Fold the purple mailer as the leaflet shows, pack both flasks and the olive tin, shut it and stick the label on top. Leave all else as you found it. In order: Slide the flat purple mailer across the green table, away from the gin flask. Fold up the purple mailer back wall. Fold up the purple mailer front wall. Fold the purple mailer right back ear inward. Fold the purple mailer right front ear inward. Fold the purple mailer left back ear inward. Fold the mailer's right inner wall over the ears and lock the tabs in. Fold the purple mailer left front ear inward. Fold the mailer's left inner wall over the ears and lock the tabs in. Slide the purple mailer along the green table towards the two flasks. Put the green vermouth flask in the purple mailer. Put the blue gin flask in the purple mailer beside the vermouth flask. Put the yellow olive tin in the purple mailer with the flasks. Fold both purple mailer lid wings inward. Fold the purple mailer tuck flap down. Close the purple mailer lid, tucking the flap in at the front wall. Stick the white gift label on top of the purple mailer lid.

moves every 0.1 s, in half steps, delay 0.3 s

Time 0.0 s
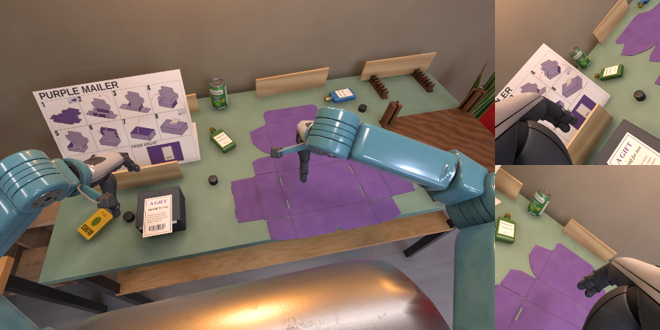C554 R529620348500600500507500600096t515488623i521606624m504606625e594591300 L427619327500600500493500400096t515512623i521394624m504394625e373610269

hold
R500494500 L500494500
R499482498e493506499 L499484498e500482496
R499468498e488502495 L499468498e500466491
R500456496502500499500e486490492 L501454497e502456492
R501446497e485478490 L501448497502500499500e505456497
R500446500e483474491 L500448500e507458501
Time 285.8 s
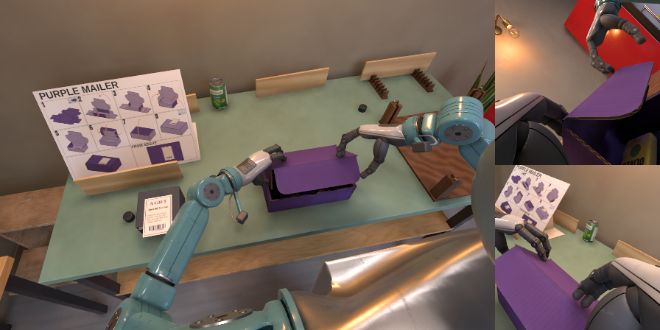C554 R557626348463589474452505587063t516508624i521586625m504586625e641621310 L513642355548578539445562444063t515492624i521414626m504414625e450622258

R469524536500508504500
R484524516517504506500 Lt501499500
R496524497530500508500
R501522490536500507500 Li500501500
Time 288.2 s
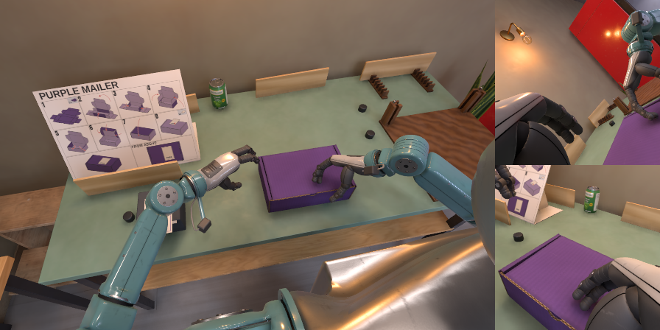C554 R548649344457583464461520590060t515508624i521586625m505581625e637628301 L494632346549578539445562445063t515492624i521414626m504414625e439613247

Rm498503501
Rm498504502
hold
R501504497t500503500i500497500m499499501 L496502497499500498500t500497500i500501500m500503500
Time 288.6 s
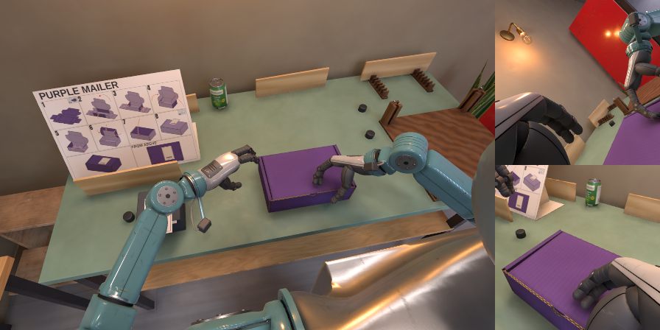C554 R548649343457582462461522590062t515508624i521586625m504583624e637628301 L494632346549578539445562445063t515492624i521414626m504414625e439613247

R502478499t500509500i500491500m500493501 L479504482499496494500t500492500i500507500m500509500e495494475
R503452501499496498500t500512500i500488500m500488500 L455506465499492487500t500489500i500510500m500507500
R505444513506484499500t500512500i500488500 L435510449497490479500t500496500i500510500m500505500
R511460524512474498500t500503500i500495500m500495500 L422514438497488474500t500497500i500505500m500504500
R514478529517468497500t500503500i500496500m500498500 L416514432498488471500m500502500
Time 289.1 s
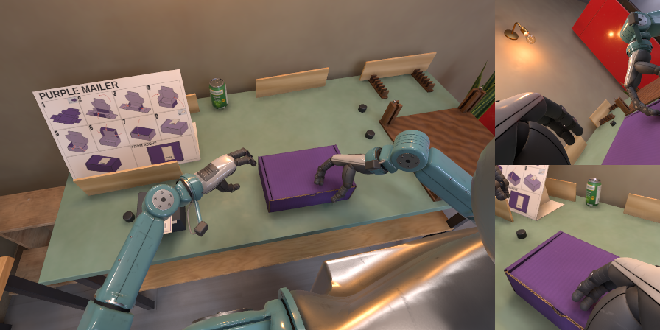C554 R549645343458582461461523589048t515515624i521578625m504577625e636627303 L490633343551576540450565443051t515486624i521419626m504421626e439613241

R516492528519466496500t500500499 L414514429498486471500t500492499i500505499m500504499
R516498528519466496500t500509498i500493499m500497499 L413514427498486471500t500498500i500501500m500501500
R516498528518466499500t500499500i500499500m500500501 L411514428498486471500e523498451
R516498528518466499500t500506499i500496499m500498499 L412514430495486471500i500498500e520498461
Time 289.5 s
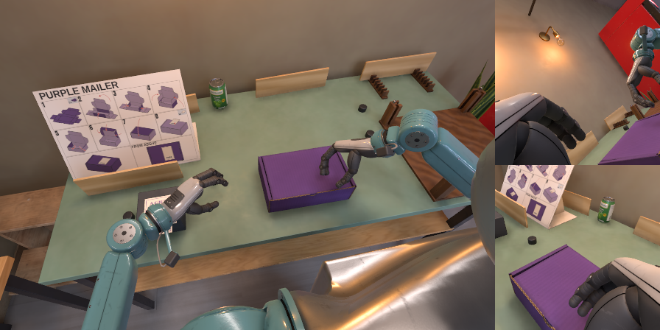C554 R552639348469587462442514580036t515521624i521571625m504571625e638621311 L473635329562565545469572438042t515482624i521425626m504424625e445615225

R516498528519466496500t500498501i500503500m500501500 L412514430495486471500e527510475
R516498528519466496500 L414516429497488470500e534520488
R516498528519466496500i500503501m500501501 L416520432498488471500e528522500
R516498528519466496500 L428534449498490476500e519526521
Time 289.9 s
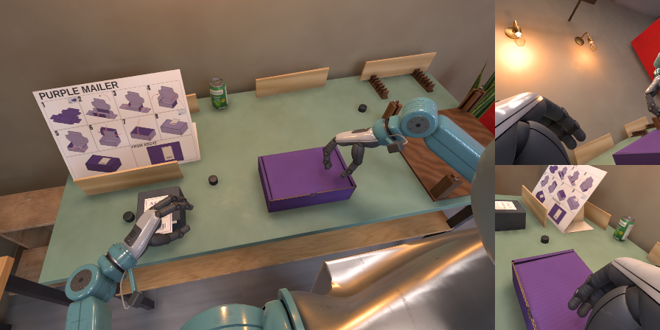C554 R556639354479592468424505564029t515525623i521568625m504570625e640617315 L454637313569552550492575434041t515481624i521425625m504425626e451615216

R515498526517466497500 L444550470496492481500e508524539
R515498526518466499500 L469554494499496489500e499518544
R517498527520466498500 L490548510
R517500527519466496500 L499530510
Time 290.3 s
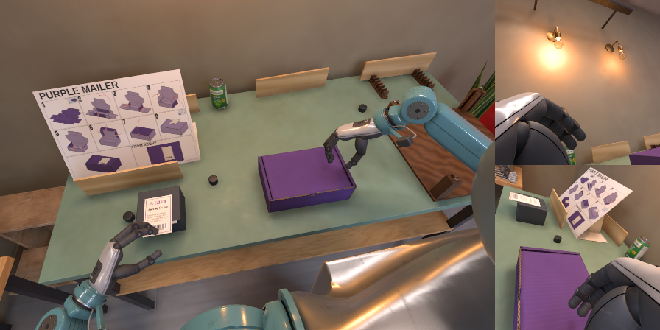C554 R559639361489597476410500543033t515522624i521571626m504571625e640613320 L438643302573540556510574433042t515482624i521425625m504425626e455620219

R516498525519466496500
R515498523519464496500
R516498525519466496500
R517498527517466497500
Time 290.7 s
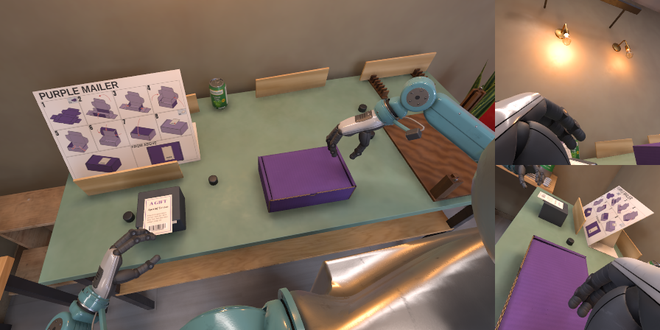C554 R563638367495599488402497519033t515522624i521571626m504571626e640609323 L437650303573539556512574433042t515482624i521425625m504425626e454622225

R516500525517466497500
R514500522515472498500
R511500515512480498500
R507500508506488499500
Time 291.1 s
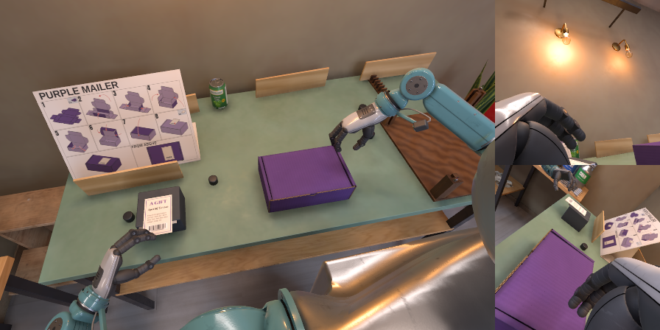C554 R567638373498600501400498493033t515522624i521571626m504571626e638606327 L437650303573539556512573433042t515482624i521425625m504425626e454622225

hold
hold
hold
L497508520t500495500i500505500m500505500
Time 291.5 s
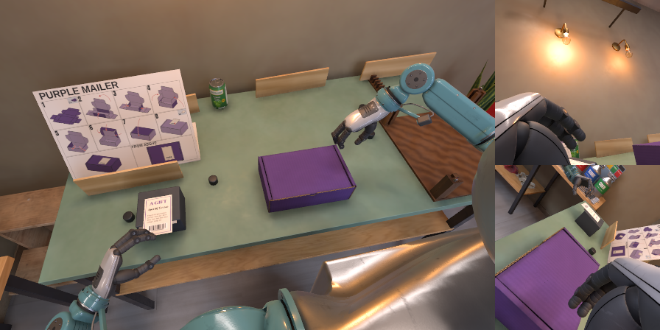C554 R568638375499600506402500483033t515522624i521571626m504571626e638605328 L437650303573539556512573433042t515482624i521425625m504425626e454622225

L493516541
L492516548t500495500i500505500m500506500
L494514542t500495500i500505500m500506500
L493510536t500496500i500505500m500506500
L494506531t500496500i500505500m500506500
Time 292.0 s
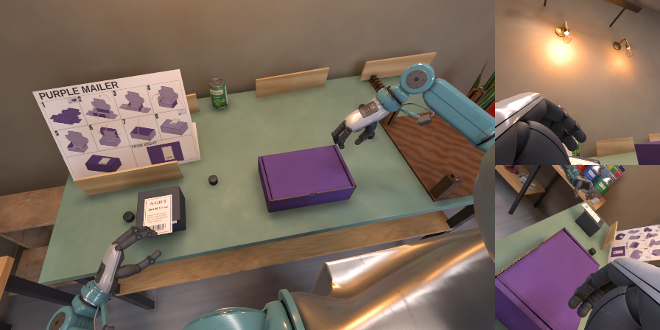C554 R568638375499600506401500483033t515522624i521571626m504571626e638605328 L436652309573539556512573433033t515478624i521429625m504429626e452623232

L497504520t500495500i500505500m500506500
Lt500495500i500505500m500506500
Lt500495500i500505500m500506500
Lt500495500i500505500m500501500
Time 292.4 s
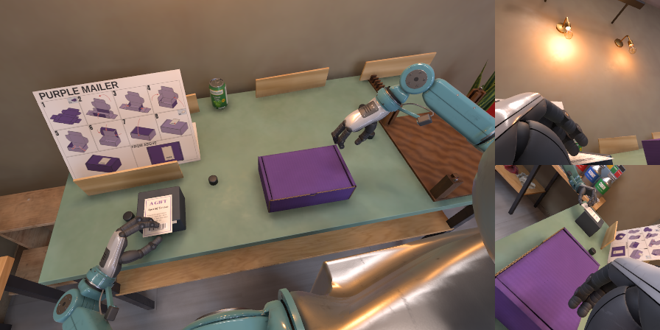C554 R568638375499600506401500483033t515522624i521571626m504571626e638605328 L435654316573539556512574433022t515473625i521435625m504436626e451623239

Lt500495500i500505500m500500499
Lt500495500i500505500
Lt500495500i500506500
Lt500495500i500506500
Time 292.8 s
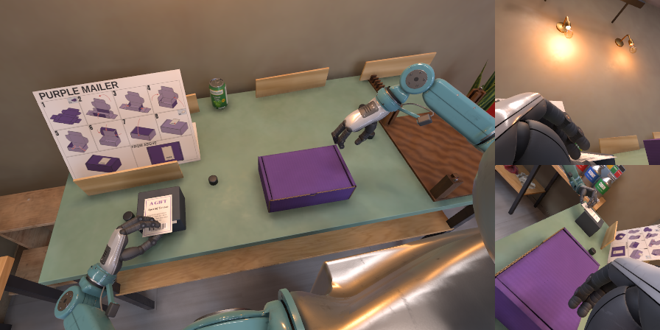C554 R568638375499600506401500483033t515522624i521571626m504571626e638605328 L435654317573539556512574433012t516467625i521441626m504439626e451623239

Lt499494500
Lt499494499
L498500501t500494498i500505498m500503499
Lt501490496i499509497m501506498
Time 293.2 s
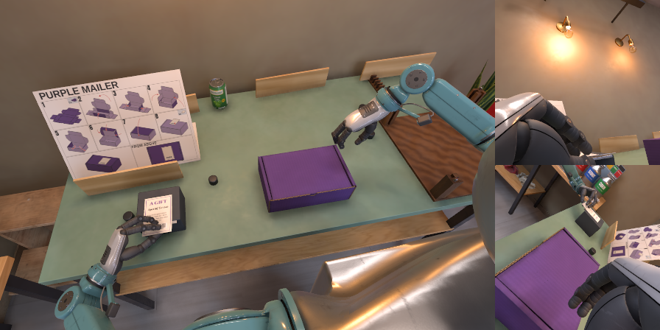C554 R568638375499600506401500483033t515522624i521571626m504571626e638605328 L435654316573539556512574433005t516462625i521447626m504438626e451623239

Lt501485494i499512495m501507497
Lt501485494
Lt501484494i499512495m500507497
L499500498t501485494
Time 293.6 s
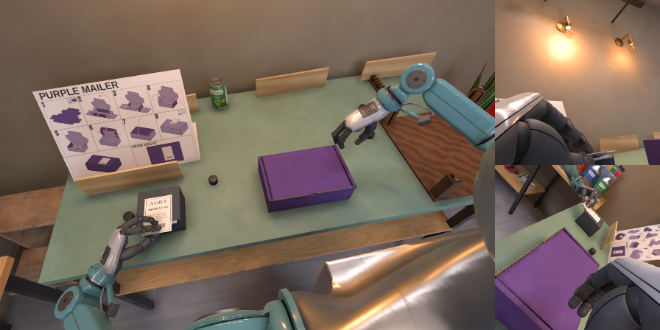C554 R569638375499600506401500483033t515522624i521571626m504571626e638605328 L435654317573539556512574433002t516460625i521448626m504439626e451623239

L499488498
L499474498m500506498
L500456491i498512495m500503499
R500498500 L503442485499500498500e498488448
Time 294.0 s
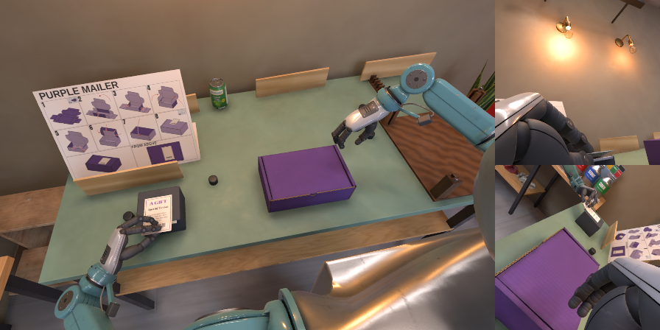C554 R569638375499600506401500483033t515522624i521571626m504571626e638605328 L435653317573539556512574433000t516459624i522449626m504441625e451623239

L513432479t502491497i498509496m500501500
L524430473
L528442473t502490497i498510496
L527458478t503488496i498511496m500503499
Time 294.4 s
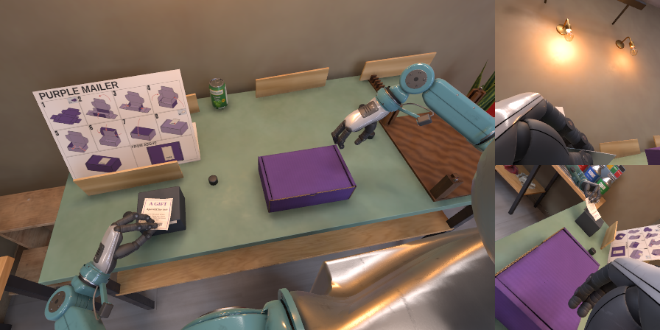C554 R568638375499600506401500483033t515522624i521571626m504571626e638604328 L435643315573539556512573433000t515458624i522450626m504442624e452621228

L515478489t503486495i498512495
L505494497t503489496i499511495m500502499
Lt503491497i500509496m500501500
hold
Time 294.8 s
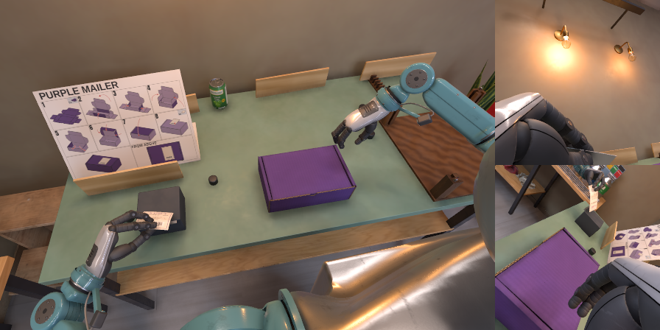C554 R568638375499600506401500483033t515522624i521571626m504571626e638604328 L441632309573539556512573433000t515458624i521449626m504442625e455620218

L504500503
L527498515499498498500
L552496528498498497500e519508489
L575494540494498494500
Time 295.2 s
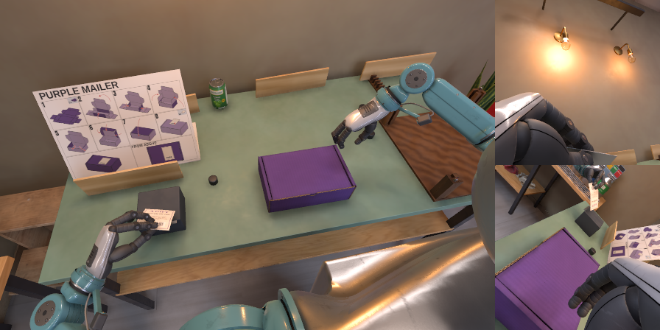C554 R568638375499600506401500483033t515522624i521571626m504571626e638604328 L441632309573539556512573433000t515458624i522449625m504442625e455620219

L588494547493496492500
L594492548493496492500t503490496i498510496m500502499
L595492550493496492500t503488496i498511496e529514498
L595492550495496491500t504487495i498512495m500503498e523514503
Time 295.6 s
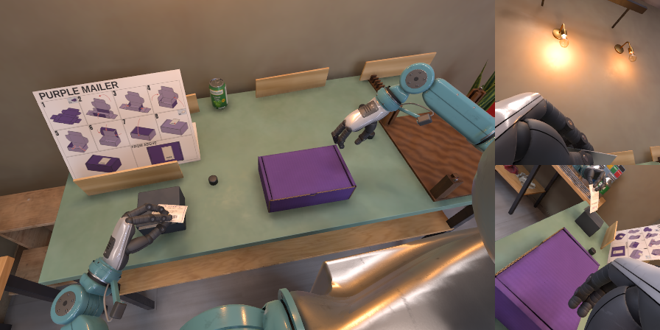C554 R568638375499600506401500483033t515522624i521571626m504571626e638604328 L454631316574538556516571431000t515458624i522449625m504442625e461623217

L595494550496494493500t504486495e521514509
L595494550494494494500
L596492549493496492500m500502499
L596492549493496492500
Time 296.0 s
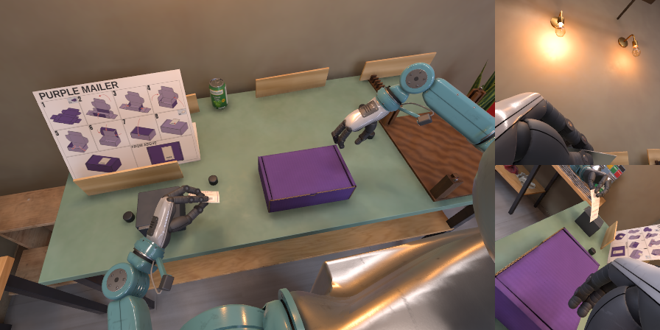C554 R568638375499600506401500483033t515522624i521571626m504571626e638604328 L474630327574536556522566428000t515458624i522450626m504443625e466626217

L596492552493496492500
L596494552493496492500e482508549
L596494552493496492500e458500565
L591492548496496493500e427482587
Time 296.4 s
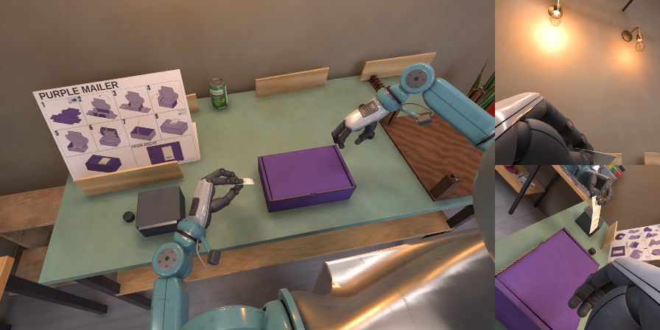C554 R568638375499600506401500483033t515522624i521571626m504571626e638604328 L495628338574535557528561426000t515458624i522449626m504442624e467629224

L585492544496496493500i498513494e422472606
L583498545494496494500
L587502548493496495500
L591498548493496495500
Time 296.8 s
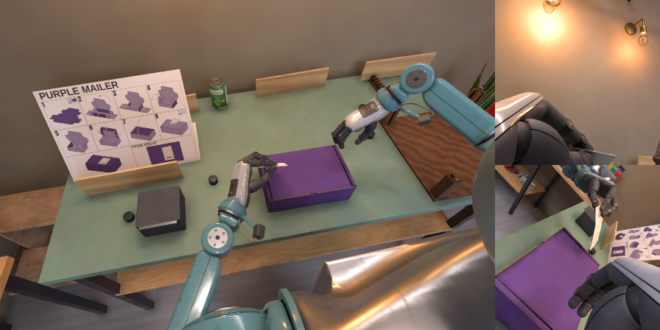C554 R568638375499600506401500483033t515522624i521571626m504571626e638604328 L515625348575532558534557425000t515458624i522449626m504442624e455626241

L587500545493498495500
L565516534495498496500
L539534520498498497500
L518542504t505487495m500502500
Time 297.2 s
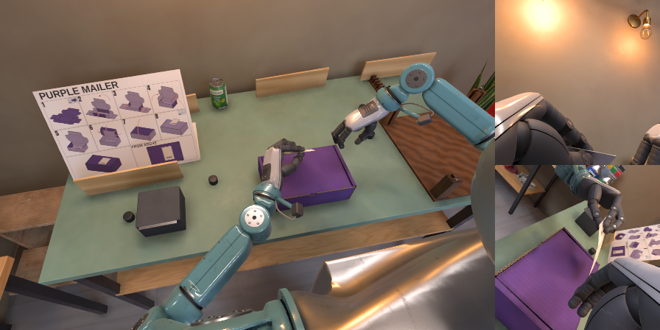C554 R568638375499600506401500483033t515522624i521571626m504571626e638604328 L534625359575531559539551424000t515458624i521449625m504442624e461628261

L506542494t505491497i499510496m500501500
L502540487
L502534483e526514465
R478506498 L501530481e524512466
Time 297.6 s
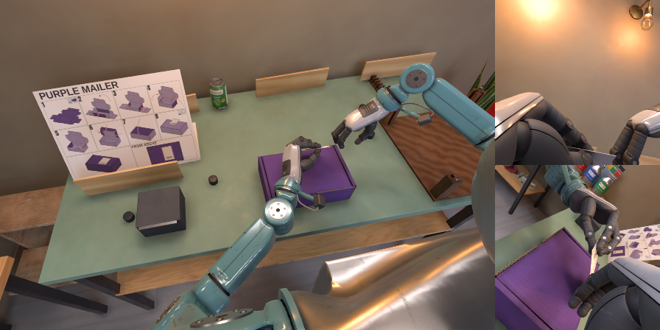C554 R568638375499600506401500483033t515522624i521571626m504571626e638604328 L541632362575530559541550423000t515458624i521449625m504442625e470633259

R449514494 L504530482e521508472
R425518494 L503532485e511504482
R417520491 L501532486e503502489
R417522491 L501532486e495498496
